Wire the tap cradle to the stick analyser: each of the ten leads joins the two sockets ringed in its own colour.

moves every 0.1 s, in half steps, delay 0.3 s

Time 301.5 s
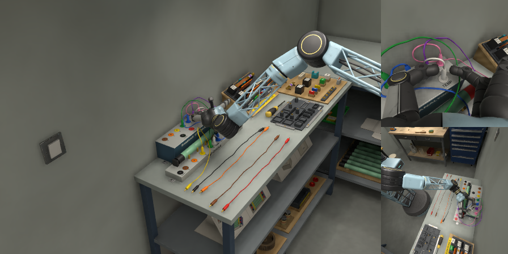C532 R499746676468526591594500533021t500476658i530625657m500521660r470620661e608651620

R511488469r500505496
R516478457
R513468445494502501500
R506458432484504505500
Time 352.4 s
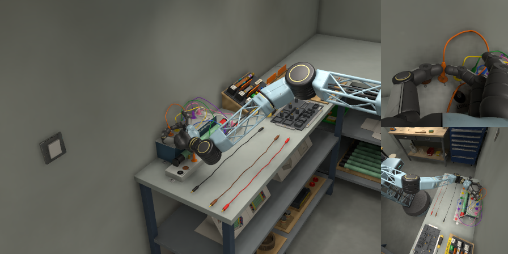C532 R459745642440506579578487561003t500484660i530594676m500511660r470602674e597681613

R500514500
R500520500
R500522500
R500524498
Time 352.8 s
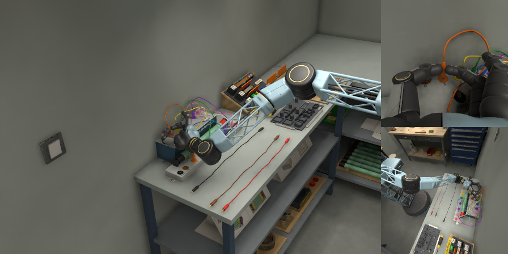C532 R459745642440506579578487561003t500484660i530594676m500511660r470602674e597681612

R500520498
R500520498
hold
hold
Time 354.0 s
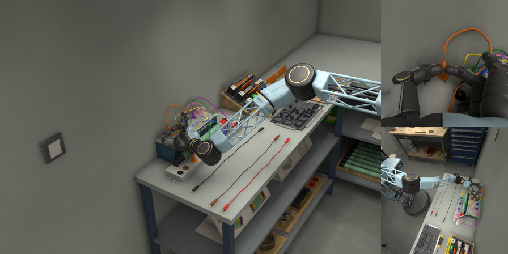C532 R459747642440507579578485561003t500484660i530594676m500511660r470602674e596681612

hold
hold
R500514500t500520486m500470479
R500506500t500515489i500507497m500477484r500508495
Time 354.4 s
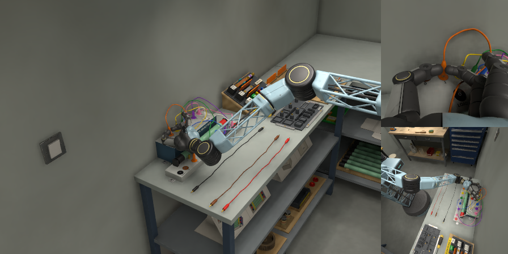C532 R459747642440507579578485561003t500484660i530594676m500511660r470602674e596681612

R500504500t500504494i500515492m500493494r500515490
Rt500495498i500522487m500507499r500520485
Rt500493499i500518489m500509500r500515489
R502502500500500504500t500493500i500513491m500510501r500511491
R502498502496504500500t500496500i500509493r500509492
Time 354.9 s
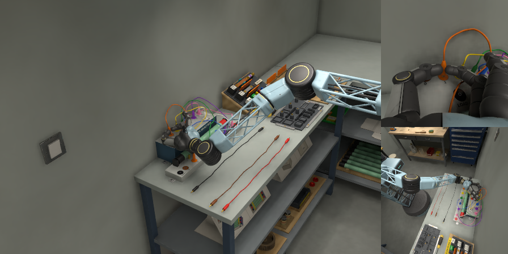C532 R459747642440507579578485561003t500484659i530601673m500511660r470605672e596681612

R501494506492508495500t500499500i500507495m500502500r500508493
R499488508489510493500m500499500r500508493
R499486508489510491500r500506494e502488500
R499486508489510489500r500502498
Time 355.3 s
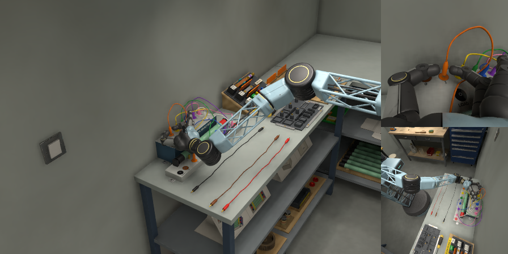C532 R459747642440508580579486560019t500478658i530620660m500521660r470619662e596681612

R499490506489508489500
R498492504493506493500
R500496502
hold
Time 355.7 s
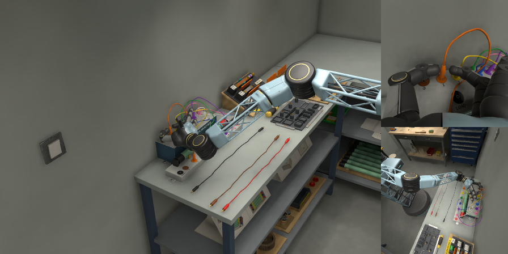C532 R459745643447518583582485556018t500478658i530624658m500520660r470623658e596679612

hold
hold
Rt500503500m500497500r500502498
R498498498t500505500m500495500
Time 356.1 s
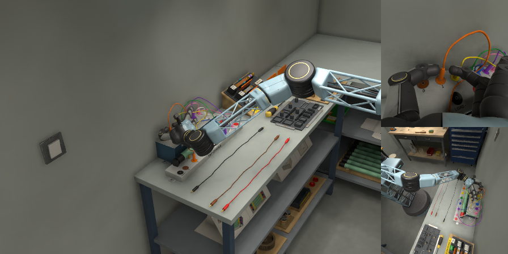C532 R459744644450522583583485554018t500478658i530624658m500520660r470623659e595677611

Rm500495500
Rt500504500m500495500
R500502502496500498500t500504500m500495500
R500504504492500495500m500495500
R500510502t500504497i500499500m500491495r500501499
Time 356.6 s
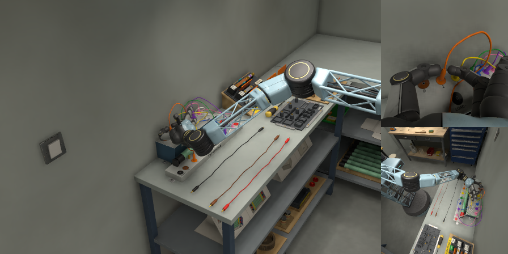C532 R459743644450522583583485554011t500482658i530624658m500516660r470622659e595677611

R500518500t500511493i500496503m500481488r500497502
R500524500t500517489i500493506m500473481r500494505
R500524500t500518489i500494505m500472481r500493506
R502526500i500495504r500495504
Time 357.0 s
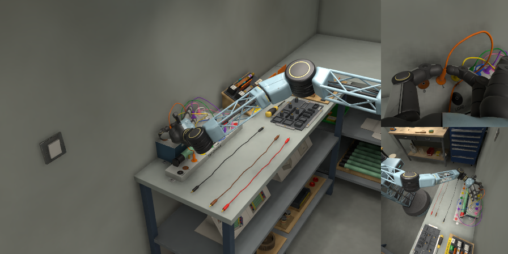C532 R458744644450526583582485555005t500484658i530623659m500513661r470622660e595677611

R502524500t500517490i500495504r500495503
Ri500495503r500496503
R502524500r500497502
Ri500499500r500496503
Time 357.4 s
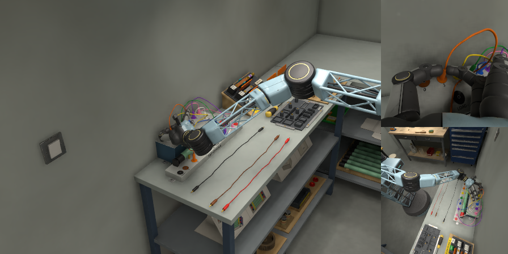C532 R458746644450526583583485555003t500485657i530614666m500511659r470613667e595678611

Rr500498501
hold
hold
R502510500r500497501
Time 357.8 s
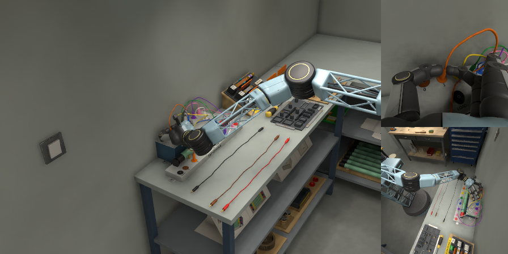C532 R458746644450526583583485554003t500485657i530603673m500512659r470608670e595679610

R502500500r500496502
R502498500r500495503
Rr500494503
hold
